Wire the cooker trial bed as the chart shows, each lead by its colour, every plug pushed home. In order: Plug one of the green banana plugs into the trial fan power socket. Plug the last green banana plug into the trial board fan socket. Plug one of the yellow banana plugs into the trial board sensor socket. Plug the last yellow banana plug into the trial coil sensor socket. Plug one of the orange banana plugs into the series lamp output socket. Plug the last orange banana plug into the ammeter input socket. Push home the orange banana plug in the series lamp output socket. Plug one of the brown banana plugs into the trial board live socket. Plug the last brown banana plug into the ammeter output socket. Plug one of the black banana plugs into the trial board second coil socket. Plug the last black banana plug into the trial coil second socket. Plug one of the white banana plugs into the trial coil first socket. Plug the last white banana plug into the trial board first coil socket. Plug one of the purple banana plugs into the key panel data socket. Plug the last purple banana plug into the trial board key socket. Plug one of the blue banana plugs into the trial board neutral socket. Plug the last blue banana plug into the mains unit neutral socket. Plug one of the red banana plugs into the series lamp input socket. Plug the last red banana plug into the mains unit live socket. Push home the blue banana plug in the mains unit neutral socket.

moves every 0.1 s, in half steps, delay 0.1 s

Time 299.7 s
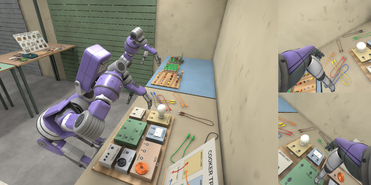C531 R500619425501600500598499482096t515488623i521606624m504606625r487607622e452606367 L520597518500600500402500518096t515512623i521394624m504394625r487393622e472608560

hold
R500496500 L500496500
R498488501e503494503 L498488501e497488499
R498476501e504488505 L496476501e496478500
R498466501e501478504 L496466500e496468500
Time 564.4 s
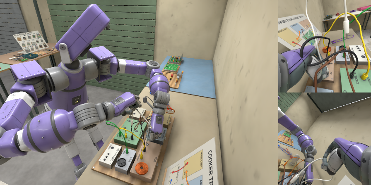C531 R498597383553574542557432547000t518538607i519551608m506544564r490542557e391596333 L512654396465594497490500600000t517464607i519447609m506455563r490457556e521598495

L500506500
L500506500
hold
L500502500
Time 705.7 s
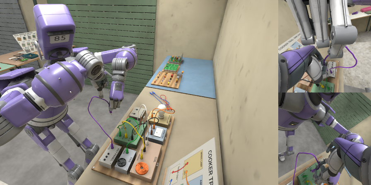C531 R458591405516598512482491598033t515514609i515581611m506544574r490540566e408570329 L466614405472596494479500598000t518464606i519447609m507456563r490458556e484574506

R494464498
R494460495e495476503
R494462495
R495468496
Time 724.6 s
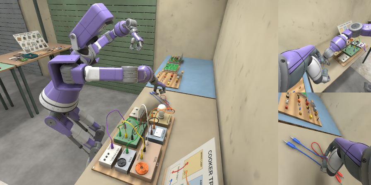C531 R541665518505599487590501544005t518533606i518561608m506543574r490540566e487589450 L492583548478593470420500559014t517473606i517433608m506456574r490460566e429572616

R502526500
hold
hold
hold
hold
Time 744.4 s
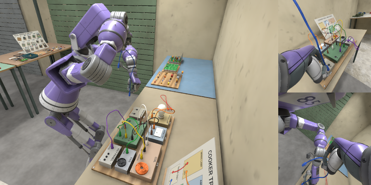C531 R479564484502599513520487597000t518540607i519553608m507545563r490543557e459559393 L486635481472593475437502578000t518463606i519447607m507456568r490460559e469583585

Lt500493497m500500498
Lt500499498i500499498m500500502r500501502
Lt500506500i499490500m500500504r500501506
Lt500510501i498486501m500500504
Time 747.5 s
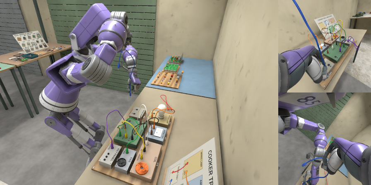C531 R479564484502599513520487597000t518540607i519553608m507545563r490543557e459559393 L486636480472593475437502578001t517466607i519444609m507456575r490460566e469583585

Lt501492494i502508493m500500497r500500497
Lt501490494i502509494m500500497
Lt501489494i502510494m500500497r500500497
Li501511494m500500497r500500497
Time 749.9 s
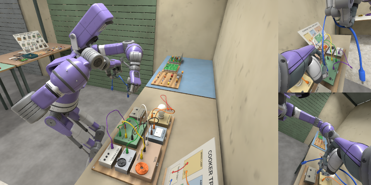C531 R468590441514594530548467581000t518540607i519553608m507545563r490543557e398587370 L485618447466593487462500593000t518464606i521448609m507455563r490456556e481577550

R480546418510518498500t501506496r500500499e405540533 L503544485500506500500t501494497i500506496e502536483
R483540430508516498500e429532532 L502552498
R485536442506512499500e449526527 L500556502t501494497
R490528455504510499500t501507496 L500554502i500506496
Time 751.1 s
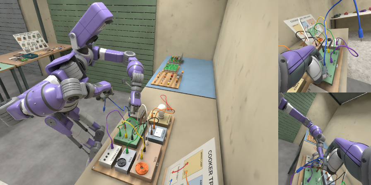C531 R462605416523590537561457567000t518540607i519553608m507545563r490543557e370599380 L485650443465593488469500595000t517464607i519447609m507455562r490456556e480597544

R500500500 Lt501493496
L500502500t501494497i499506496
Lt500495498
hold
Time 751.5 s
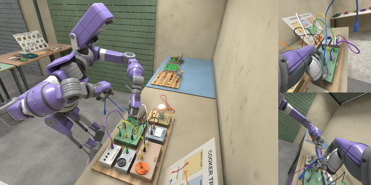C531 R462605416523590537561457567000t518539607i519553608m507545563r490543557e371600380 L485654443466593488469500595000t518464606i521447609m507455562r490456556e480598544

Lm500500501
hold
hold
Lt501494497
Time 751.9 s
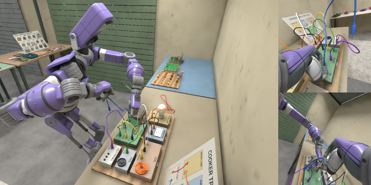C531 R462605416523590537561457567000t518539607i519553608m507545563r490543557e371600380 L485654443466593488469500595000t517464607i520447609m507455563r490456556e480598543

Lm500500499
hold
Lt501493497
Li501507496
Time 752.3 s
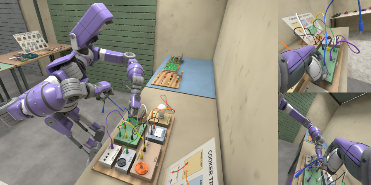C531 R462605416523590537561457567000t518539607i519553608m507545563r490543557e371600380 L485654443466593488469500595000t517464607i520447609m507455563r490456556e480598544

hold
Li500507495
Lt501493496
hold
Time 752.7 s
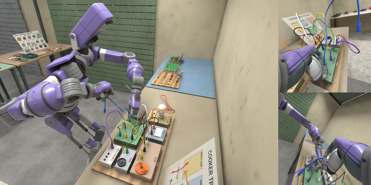C531 R462605416523590537561457567000t518539607i519553608m507545563r490543557e371600380 L485654443466593488468500595000t517464607i520447609m507455562r490456556e480598544

Li502508495
hold
hold
Lt501492496
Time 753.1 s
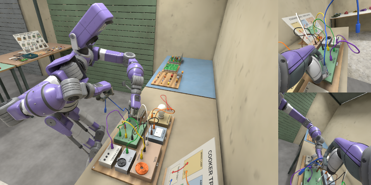C531 R462605416523590537561457567000t518539607i519553608m507545563r490543557e371600380 L485654443466593488468500595000t517464607i521448609m507455562r490456556e480598544

hold
Lt501494497i499507496
Li499506496
L500500500500500498500
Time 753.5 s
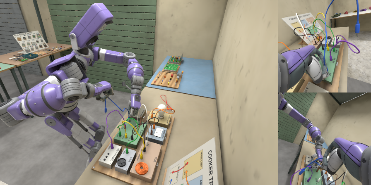C531 R462605416523590537561457567000t518539607i519553608m507545563r490543557e371600380 L485654443466593488468500595000t517464607i521448609m507455562r490456556e480598544

L502500500499500494500m500500501
L502502502496500493500
L502502502497500495500
L502504502499500496500
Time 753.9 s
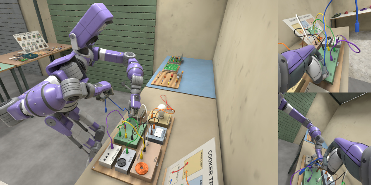C531 R462605416523590537561457567000t518540607i519553608m507545563r490543557e371600380 L486654443469594487469503595000t517464607i519447609m507455563r490456556e480598545

L500506500m500500499
L500506500t501493497i501507496
L500506500
L500506500
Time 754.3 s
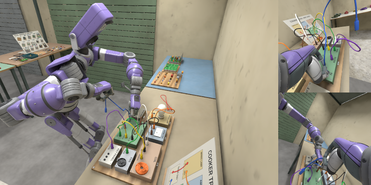C531 R462605416523590537561457567000t518539607i519553608m507545563r490543557e371600380 L486655443470595487469503595000t517464607i519447609m507455562r490456556e480598544

L500508500t501492496i502508495
Lt501491495i502509494
L500508502t501490495
Lt501489495i501510493
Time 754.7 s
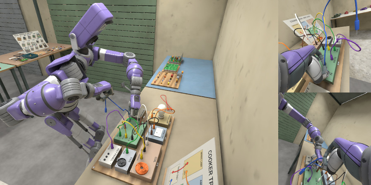C531 R462605416523590537561457567000t518539607i519553608m507545563r490543557e371600380 L486655443470595487469504595000t518464606i520447609m507455562r490456556e480598544

Li501511493
hold
L500504502
L500498502
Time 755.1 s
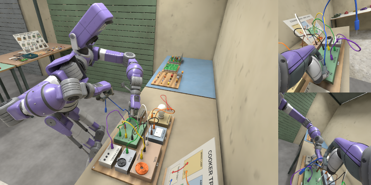C531 R462605416523590537561457567000t518540607i519553608m507545563r490543557e371600380 L486655443470595487469504595000t518464606i519447609m507455562r490456556e480598544

L500492500
L500488500
hold
hold
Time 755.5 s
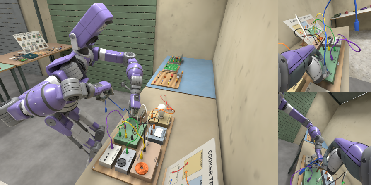C531 R462605416523590537561457567000t518539607i519553608m507545563r490543557e371600380 L486654443470595487469503595000t518464607i520447609m507455562r490456556e480598545

hold
L500500500499500504500
L500502500496500509500
L500502500496500511500
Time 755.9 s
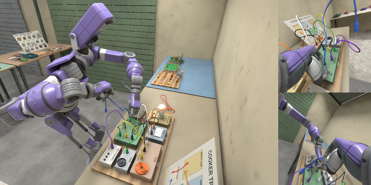C531 R462605416523590537561457567000t518539607i519553608m507545563r490543557e371600380 L486654443468594486469503595000t518464607i520447609m507455562r490456556e480599545

L500502502498500511500
L500502500
L502504500
L500506500
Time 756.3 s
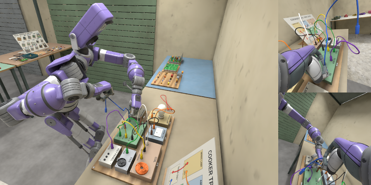C531 R462605416523590537561457567000t518539607i519553608m507545563r490543557e371600380 L486654443463592485468503595000t518464607i520447609m507455562r490456556e480601545

L500508500
L500508500
hold
L500502500
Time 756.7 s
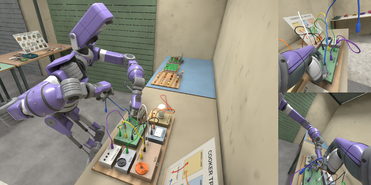C531 R462605416523590537561457567000t518540607i519553608m507545563r490543557e371600380 L486655443463592485468503595000t518464607i520447609m507455562r490456556e479602545

hold
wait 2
L500508500
L498518500
L498522500
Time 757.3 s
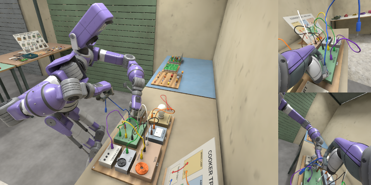C531 R462605416523590537561457567000t518540607i519553608m507545563r490543557e371600380 L486656443463592485468503595000t518464607i520447609m507455562r490456556e479603545

L497524503
L497526505e498508502
L495532505e498510502
L493536506e497516503
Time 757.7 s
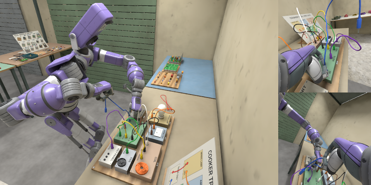C531 R462605417523590537561457567000t518540607i519553608m507545563r490543557e371600380 L486659443463592484468504595000t518463606i520447608m507455562r490456556e479604545

L491534506e495516503
L491536506e496516499
hold
hold
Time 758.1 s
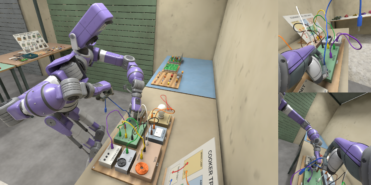C531 R462605417523590537561457567000t518540607i519553608m507545563r490543557e371600380 L486660443464592483468505595000t518463604i520446607m507455562r490456556e479605545

L493530506
L495520505
L497506503
L498498500
L498492498
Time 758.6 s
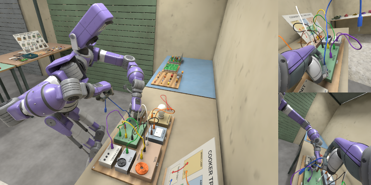C531 R462605416523590537561457567000t518540607i519553608m507545563r490543557e371600380 L486660443463592485468503595000t518463605i520446608m507455562r490456556e479604545

L498492500
L498494500
hold
hold
R507496505500504502500 L498500500t501491495i501510493m500500501r500501500
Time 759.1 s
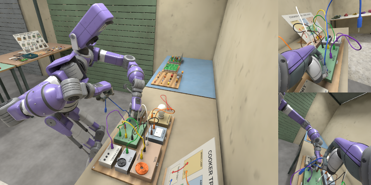C531 R462605416523590537561457567000t518540607i519553608m507545563r490543557e371600380 L486659443463592485468503595000t517463607i520447610m507455562r490456556e479604545

R517494511498506502500 L498502500t500499499i500501496m500501505r500502504
R524492515497508503500 L498502500t500507500i499491498m500501509r500501506
R529488518497512505500 L500498500t500511500i498487499m499500508r500502508
R538486523497516507500 L515486505t500511501i497486500m499500506r500502507
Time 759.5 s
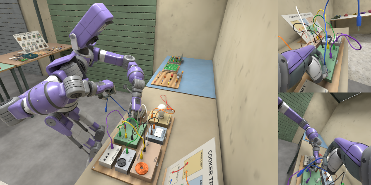C531 R465603418523591535564459565000t518539607i519553608m507545563r490543557e373597378 L486659443463592485469503595000t517463606i520445607m507456567r490458559e479604545

R545486527497518507500 L526472509t500506500i498493500m500500504
R552482532495518507500 L526460509t500501500i499498500
R557480535493520508500t501507496 L515450505e505468505
R561478538493524508500t501506497 L509434502e508458507
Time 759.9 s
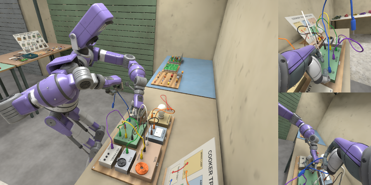C531 R475600423522593530574464557000t518539607i519553608m507545563r490543557e382590374 L490654444463592485468503595014t517474607i517432608m506457574r490460566e479602545

R561476538495524507500t501507496 L505424503e506456509
R559476536495524507500t501508495i501494496r500500499 L504416501e505454505
R556480533495522507500t501509495i502493496m500501499 L509416502e503454503
R549484530495518505500t501510494i502492495 L521426510500498500500e503462503
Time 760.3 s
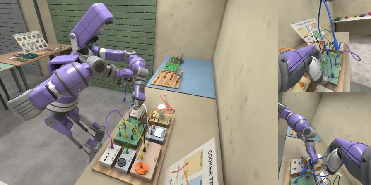C531 R488595431520595522585472545000t518540607i519553608m507545563r490543556e401583369 L491638445463592485468503595014t518473607i517433608m507456574r490460566e481593546

R542484526497516505500t501507496i501495497 L539446520500494500500e500474510
R535486521497514505500t499506497 L566476533500490500500e500492510
R530490518497512503500i497496498 L587498543500486500500e500504510
R523494513498510502500m500499501 L590500540502480502500e498500509
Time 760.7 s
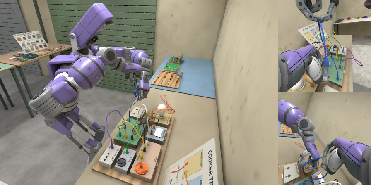C531 R497592437518597516591477535000t519540607i521553608m507546562r490543556e420581370 L500626449464592483464503593014t518473607i517433608m507456574r490460566e481587548

R516494509498506502500r500500501 L577482533504474499500
R507494505i501495497 L542460524504472499500
L508448517504474499500
L489450515503480497500
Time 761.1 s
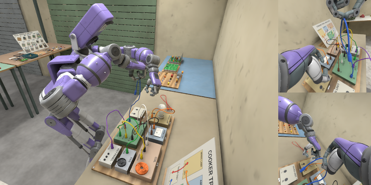C531 R501591439518597514593479530000t517540608i519553608m507545563r490543556e427581371 L516622456467592479448501586014t517473607i517433608m507456574r490460566e481584550

L485460514502486498500
L490478508500492500500
L497492503
hold
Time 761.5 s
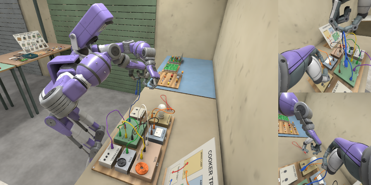C531 R501590439518597514593479531000t517540608i519553608m507544563r490543557e427581371 L513614459471593477439501579014t517473607i517433608m507456574r490460566e480577556

L500500500
R500500500
hold
L498500498502500502500
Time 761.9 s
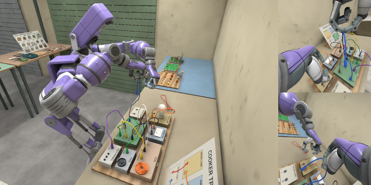C531 R501591439518597514593479531000t517540608i519553608m507544563r490543557e427581371 L513614459470593477439500579014t517473607i517433608m507456574r490460566e480576556

L486500491507500505500
L472502484514500509500e500476473
L462502477517500513500e502472461
L459502472517500513500e500478461
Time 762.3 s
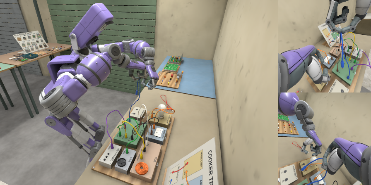C531 R501591439518597514593479531000t517540608i519553608m507544563r490543557e427581371 L510614457467593482439494579014t517473607i517433608m507456574r490460566e480574553

L457502470512500510500e501484465
L459502472508500507500e498486474
L466500475
L471500478
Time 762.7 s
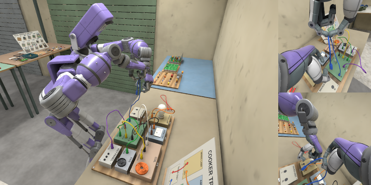C531 R501591439518597514593479531000t517540608i519553608m507544563r490543557e427581371 L500614451460591491440481578014t517473607i517433608m507456574r490460566e480569545

L483500485
L495500495
hold
hold
